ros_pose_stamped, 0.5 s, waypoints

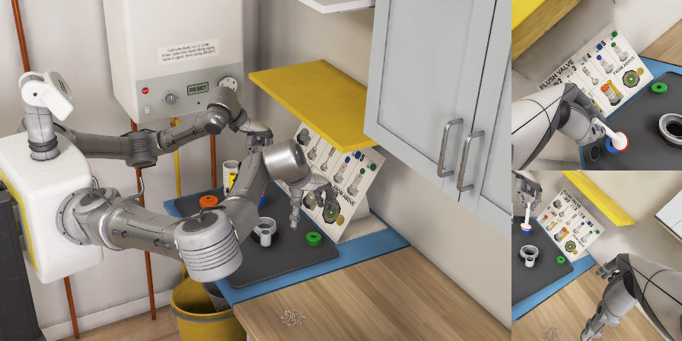R 549 -389 302, 0 0 -100, 98 19 0, 104, tips 9 -10 133, 25 112 135, 7 113 135, -11 113 131. L 713 45 199, 0 0 -100, -97 26 -1, 5, tips 17 -39 134, 26 -60 136, 7 -60 135, -11 -45 64. Base. Camera -330 -1412 1224, 50 70 -51, 82 -58 0
right_pose: {position: {x: 0.5488, y: -0.3887, z: 0.3017}, orientation: {x: -0.637, y: -0.771, z: 0.000, w: 0.001}}
right_gripper: {position: 0.1037}
right_thumb: {thumb_x: 0.0088, thumb_y: -0.0100, thumb_z: 0.1331}
right_index: {index_x: 0.0249, index_y: 0.1122, index_z: 0.1349}
right_middle: {middle_x: 0.0065, middle_y: 0.1127, middle_z: 0.1353}
right_ring: {ring_x: -0.0114, ring_y: 0.1131, ring_z: 0.1313}
left_pose: {position: {x: 0.7133, y: 0.0448, z: 0.1987}, orientation: {x: -0.609, y: 0.793, z: -0.002, w: 0.001}}
left_gripper: {position: 0.0047}
left_thumb: {thumb_x: 0.0166, thumb_y: -0.0391, thumb_z: 0.1342}
left_index: {index_x: 0.0260, index_y: -0.0605, index_z: 0.1361}
left_middle: {middle_x: 0.0069, middle_y: -0.0596, middle_z: 0.1350}
left_ring: {ring_x: -0.0112, ring_y: -0.0447, ring_z: 0.0635}
base: {forward: 0.0000, left: 0.0000, turn_left: 0.000}

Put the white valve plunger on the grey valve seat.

right_pose: {position: {x: 0.5487, y: -0.3887, z: 0.3018}, orientation: {x: -0.637, y: -0.771, z: 0.000, w: 0.000}}
left_pose: {position: {x: 0.6625, y: -0.0526, z: 0.2126}, orientation: {x: -0.609, y: 0.793, z: -0.001, w: 0.001}}
left_gripper: {position: 0.0000}
left_thumb: {thumb_x: 0.0176, thumb_y: -0.0507, thumb_z: 0.1304}
left_index: {index_x: 0.0240, index_y: -0.0523, index_z: 0.1331}
left_middle: {middle_x: 0.0067, middle_y: -0.0547, middle_z: 0.1329}
left_ring: {ring_x: -0.0112, ring_y: -0.0457, ring_z: 0.0605}
base: {forward: 0.0000, left: -0.0002, turn_left: 0.000}
